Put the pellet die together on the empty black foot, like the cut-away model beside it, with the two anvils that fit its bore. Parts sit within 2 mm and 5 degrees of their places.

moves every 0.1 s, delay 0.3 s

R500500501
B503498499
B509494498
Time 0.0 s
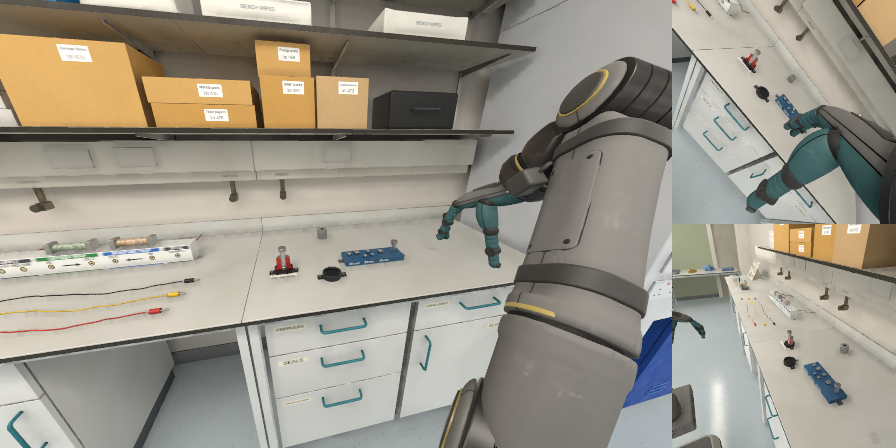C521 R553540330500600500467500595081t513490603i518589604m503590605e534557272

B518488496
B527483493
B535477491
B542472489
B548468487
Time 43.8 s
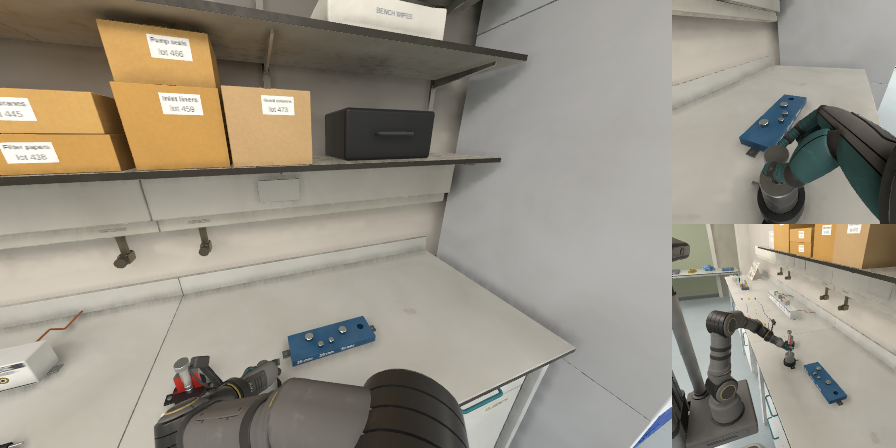C521 R457621342472567569592498540013t513521604i513556605m505538553e514556278

Rt500499500i500501500
Rt500499500i500501500
Rt500499500i500501500
Rt500498500i500502500
Rt500493500i500508500m500499503
Rm500499506
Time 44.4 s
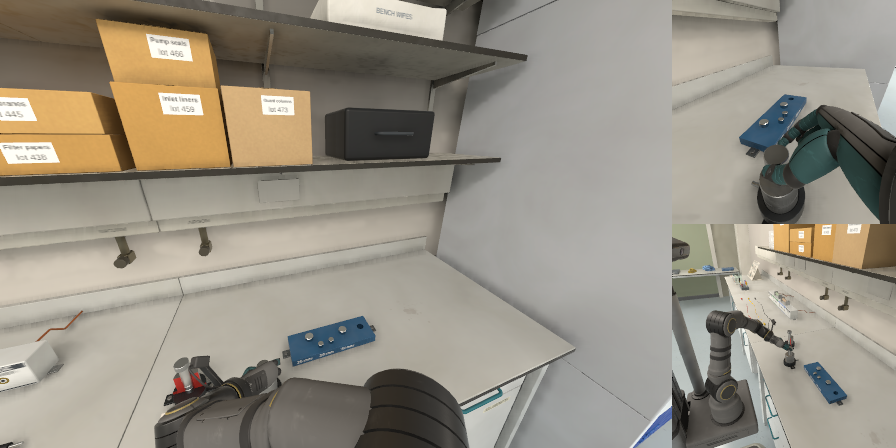C521 R457621342472567569592498540017t513518604i513558605m505538553e514556278

Rt500496500i500504500m500499506
Rt500499500m500500505
R501495499t500497500i500504500m500500504
R502487495t500491500i500510500
R504478486t500486500i500514500
R504471475
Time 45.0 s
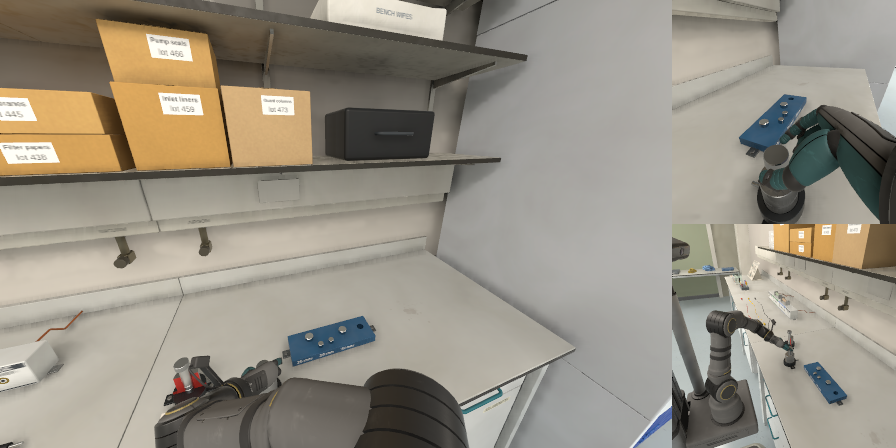C521 R458621342472567569592498540026t513512605i513566605m505536559e514556278

R505467468
R504468466
R503473470
R502480478
R502487487
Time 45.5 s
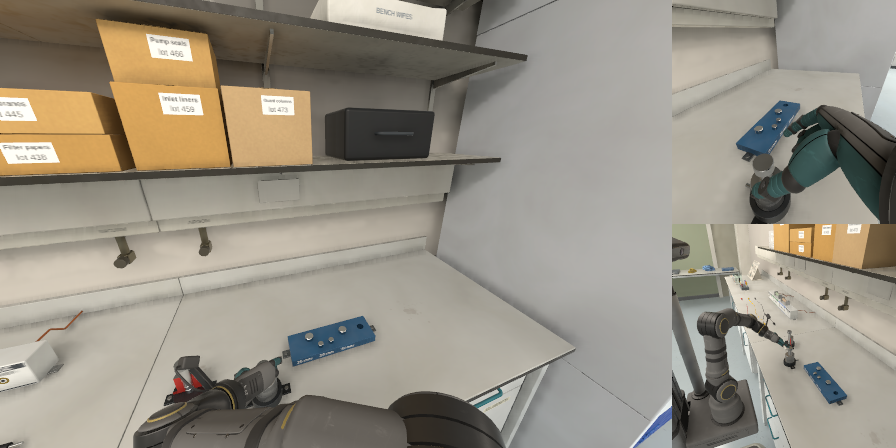C521 R458613336471567569592498540046t513499605i512580606m505536562e520555271

hold
hold
hold
hold
hold
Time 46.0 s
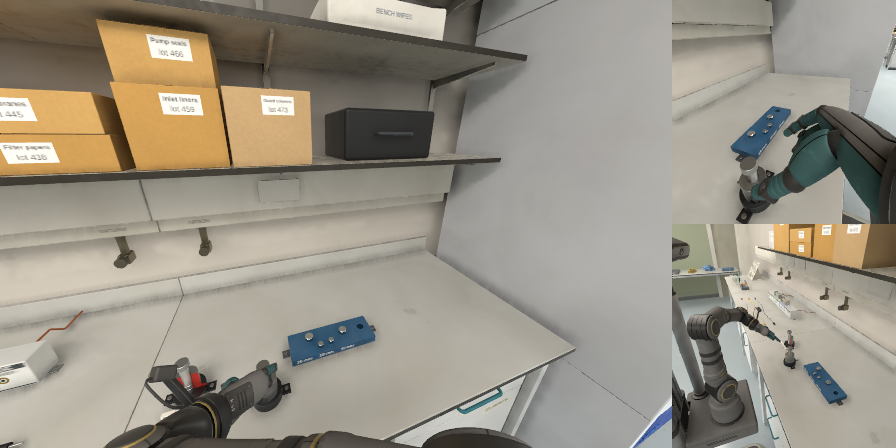C521 R460603324472567569592498540048t513497604i513580605m505536562e524555266

hold
hold
hold
hold
hold
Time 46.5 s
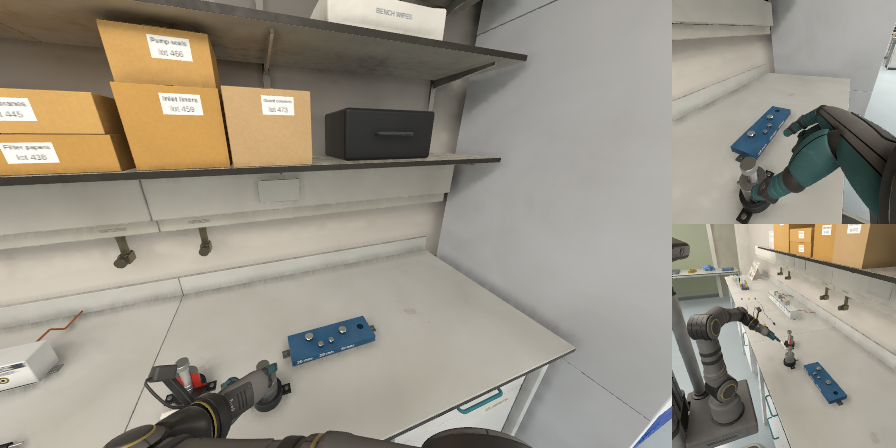C521 R460603324472567569592498540048t513497605i513580605m505536562e524555266

hold
hold
hold
hold
hold
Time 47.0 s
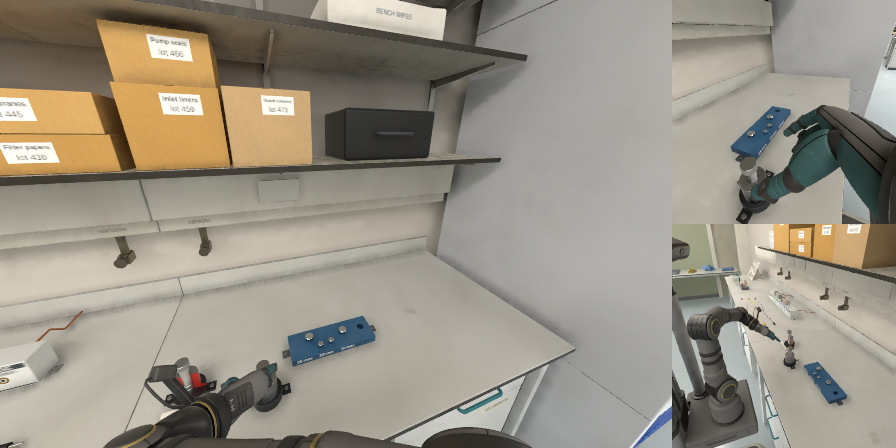C521 R460603324472567569592498540048t513497605i513580605m505536562e524555266

done
